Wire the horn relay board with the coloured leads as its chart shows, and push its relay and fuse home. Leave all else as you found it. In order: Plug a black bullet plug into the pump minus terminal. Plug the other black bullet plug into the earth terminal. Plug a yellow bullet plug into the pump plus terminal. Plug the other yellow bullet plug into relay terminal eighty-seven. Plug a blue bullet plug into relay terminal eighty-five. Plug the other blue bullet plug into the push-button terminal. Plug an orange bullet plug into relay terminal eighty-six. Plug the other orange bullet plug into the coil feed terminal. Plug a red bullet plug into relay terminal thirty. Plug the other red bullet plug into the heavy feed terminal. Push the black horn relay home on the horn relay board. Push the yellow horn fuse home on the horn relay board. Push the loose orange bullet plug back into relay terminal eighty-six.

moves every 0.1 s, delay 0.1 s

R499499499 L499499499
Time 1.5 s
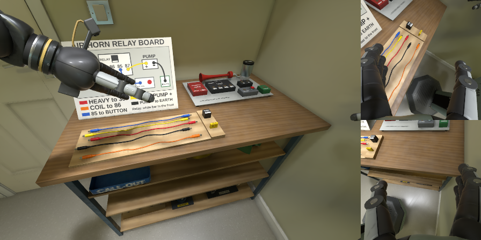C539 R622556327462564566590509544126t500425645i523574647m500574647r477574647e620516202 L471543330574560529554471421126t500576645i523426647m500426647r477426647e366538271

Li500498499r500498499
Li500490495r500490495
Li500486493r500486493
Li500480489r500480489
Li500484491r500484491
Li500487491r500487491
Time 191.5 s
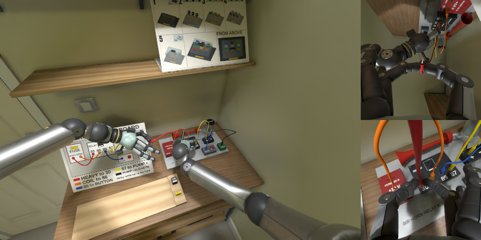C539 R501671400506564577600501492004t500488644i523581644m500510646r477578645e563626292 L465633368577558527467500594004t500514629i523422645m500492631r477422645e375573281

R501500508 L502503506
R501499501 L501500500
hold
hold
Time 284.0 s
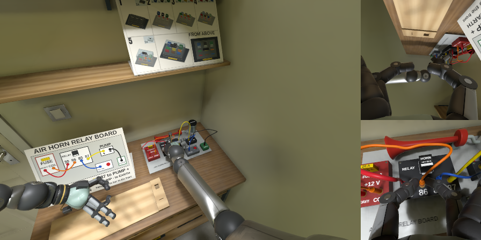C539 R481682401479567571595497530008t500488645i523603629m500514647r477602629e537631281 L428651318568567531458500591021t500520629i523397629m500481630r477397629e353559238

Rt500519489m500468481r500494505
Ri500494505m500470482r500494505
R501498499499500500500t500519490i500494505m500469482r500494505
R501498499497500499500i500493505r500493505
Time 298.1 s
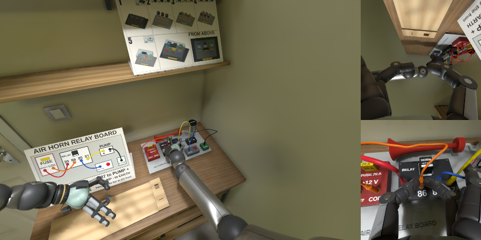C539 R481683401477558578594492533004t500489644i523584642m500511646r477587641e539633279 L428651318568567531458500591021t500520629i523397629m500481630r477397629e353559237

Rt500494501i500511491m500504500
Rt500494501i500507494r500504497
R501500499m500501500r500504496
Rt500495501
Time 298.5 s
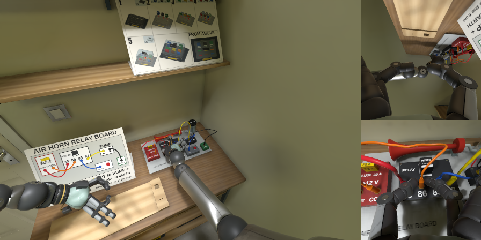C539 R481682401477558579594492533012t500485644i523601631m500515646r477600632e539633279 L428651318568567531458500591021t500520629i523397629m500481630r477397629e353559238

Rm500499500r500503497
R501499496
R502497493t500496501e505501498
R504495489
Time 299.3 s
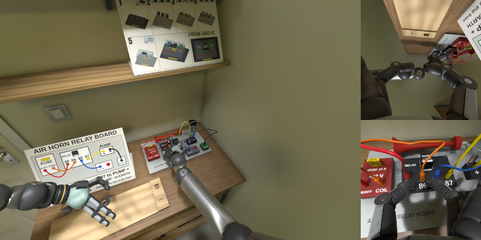C539 R482679395477558578594493533017t500480645i523603629m500515646r477600632e542636273 L428651318568567531458500591021t500520629i523397629m500481630r477397629e353559238

hold
Rt500502500
hold
R501499499
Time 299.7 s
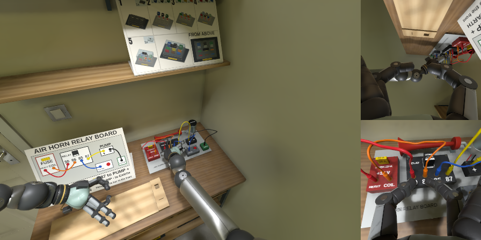C539 R481677392477558578594492533015t500482645i523603629m500515646r477600632e543637271 L428651318568567531458500591021t500520629i523397629m500481630r477397629e353559238

hold
R501495494t500497500m500504500
R502488487t500493500m500507500
R502481479499500500500t500490500m500510500
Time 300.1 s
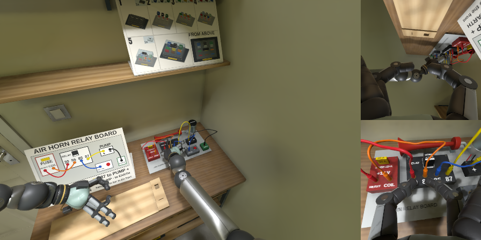C539 R481676391477558579594493533014t500483645i523603629m500515646r477600632e543637270 L428651318568567531458500591021t500520629i523397629m500481630r477397629e353559238

R502473471t500488499m500512500e510505485
R501469468498499500500t500487499m500512500
R500468468496499500500t500490500m500509500
R499468470494499500500
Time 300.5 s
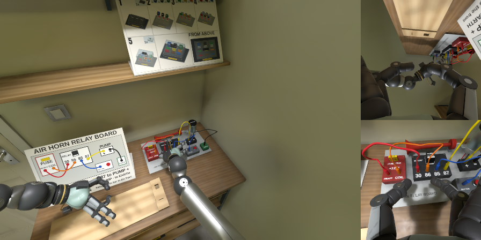C539 R481665380477559577594493533038t500472645i523603629m500528646r477600632e547639263 L428651318568567531458500591021t500520629i523397629m500481630r477397629e353559238

R497467471493498500500
R497467472493498500500e506499511
R498468473493498501500e511496522
R498472475494498501500e513494529
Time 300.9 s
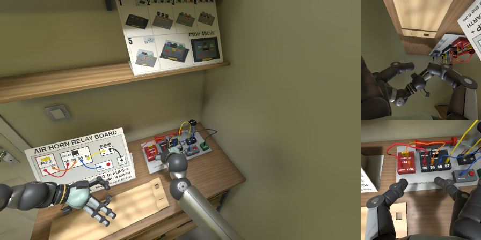C539 R480651367475566571593497536049t500466645i523603629m500533646r477600632e549639263 L428651318568567531458500591021t500520629i523397629m500481630r477397629e353559238

R499478481495499500500e512491532
R499486488
R500493495
R501498499499500500500
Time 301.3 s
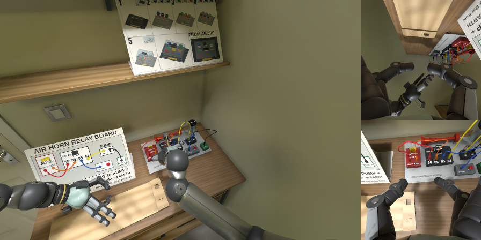C539 R479642359473570566593500538049t500466645i523603629m500533646r477600632e555636274 L428651318568567531458500591021t500520629i523397629m500481630r477397629e353559238

hold
hold
hold
hold
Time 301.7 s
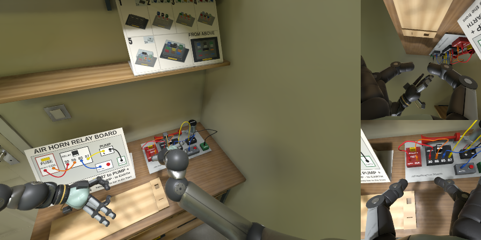C539 R479642359473571565593500538049t500466645i523603629m500533646r477600632e555636275 L428651318568567531458500591021t500520629i523397629m500481630r477397629e353559238

R501499499
hold
hold
hold
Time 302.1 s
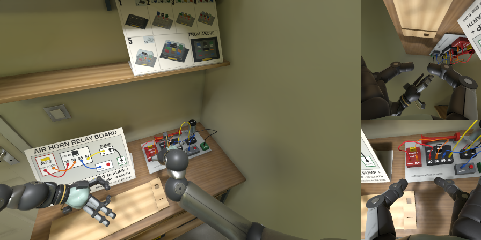C539 R479642359473571565593500538049t500466645i523603629m500533646r477600632e555636275 L428651318568567531458500591021t500520629i523397629m500481630r477397629e353559238

hold
hold
hold
hold
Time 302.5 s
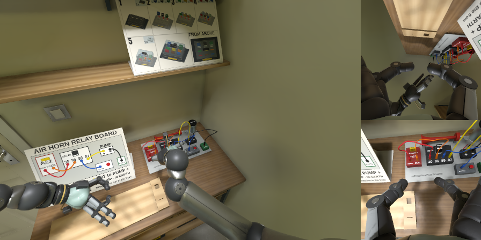C539 R479642359473571565593500538049t500466645i523603629m500533646r477600632e555636275 L428651318568567531458500591021t500520629i523397629m500481630r477397629e353559238

done
